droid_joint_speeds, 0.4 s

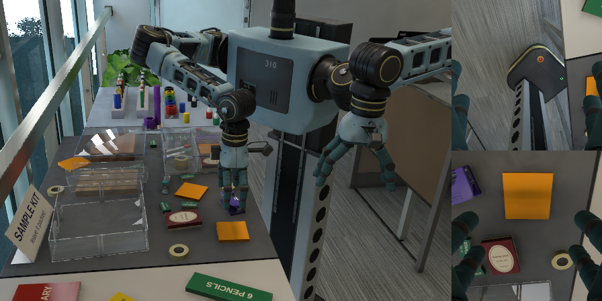R joints 101 -5 -104 97 99 -74 46, 319 110 919, 0 0 -100, 59 81 0, 85, tips 19 -50 131, 19 50 131, -19 50 131, -19 -50 131. L joints 44 129 -33 135 -58 83 -30, 273 391 1062, 1 0 -100, 67 -74 0, 112, tips 19 66 131, 19 -66 131, -19 -66 131, -19 66 131. Torso joints 683. Base. Camera 964 740 1451, -64 -65 -42, -73 69 4

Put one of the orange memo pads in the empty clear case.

[0.00, -0.01, 0.00, 0.00, 0.00, 0.00, 0.01, 0.24, 0.000, 0.000, 0.000, 0.000, 0.000, 0.000, 0.000, 0.000, 0.000, 0.000, 0.000, 0.000, 0.00, 0.00, 0.00, 0.00, 0.00, 0.00, 0.00, 0.00, 0.000, 0.000, 0.000, 0.000, 0.000, 0.000, 0.000, 0.000, 0.000, 0.000, 0.000, 0.000, 0.000, 0.000, 0.000, 0.000]
